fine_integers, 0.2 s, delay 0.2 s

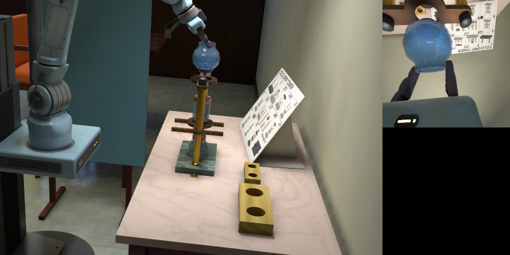R 573 53 418, 57 16 -80, -27 96 0, 54. Camera 671 -1547 702, -7 94 -35, 99 10 7
57254,5341,41846,-3417,24836,1106,5432

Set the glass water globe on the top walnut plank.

57194,5412,40346,-3406,24734,1108,4544
